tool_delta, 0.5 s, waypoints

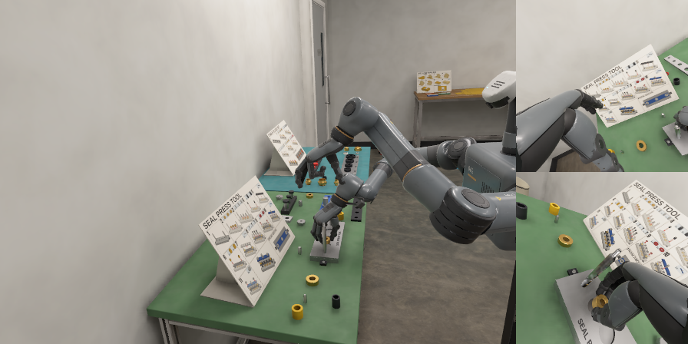R 192 670 1109, 1 100 1, -98 1 -21, 21, tips 17 29 123, 25 65 124, 6 67 124, -14 43 56. L 149 367 925, 0 100 0, 99 0 -15, 96, tips 17 13 122, 29 -106 123, 6 -107 125, -13 -40 67. Base. Camera 721, -3 33 94, 100 10 0

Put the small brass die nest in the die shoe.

R502499506499498500485t501516495i500493498m500490496r500499501 L500500500500500500500t500500500r500500501 B500500500
